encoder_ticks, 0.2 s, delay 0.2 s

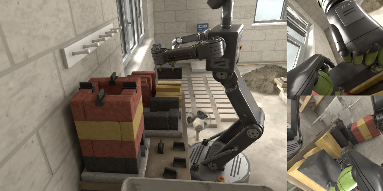R joints 69 56 -78 106 107 -59 -75, 431 -151 224, 24 10 -96, -35 94 1, 31, tips 16 15 125, 16 79 126, 6 44 66, -10 40 59, -21 40 53. L joints 79 8 -88 72 83 -50 -7, 524 -118 225, 1 0 -100, -34 94 -1, 32, tips 16 -14 125, 16 -77 126, 7 -44 66, -9 -40 58, -21 -40 53. Torso joints 461. Base. Camera -185 1417 813, 45 -78 -44, -88 -47 -7
2836,2683,1157,3254,3269,1373,1193,31,16,15,125,16,79,126,6,44,66,-10,40,59,-21,40,53,2946,2140,1050,2872,2994,1480,1966,32,16,-14,125,16,-77,126,7,-44,66,-9,-40,58,-21,-40,53,461,0,0,2048

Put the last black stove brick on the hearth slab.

2842,2684,1160,3258,3272,1366,1198,16,17,46,117,19,47,117,6,44,64,-10,41,58,-21,41,51,2956,2141,1041,2875,3005,1483,1969,17,17,-44,118,19,-46,117,7,-45,63,-10,-42,56,-21,-41,51,461,0,0,2048
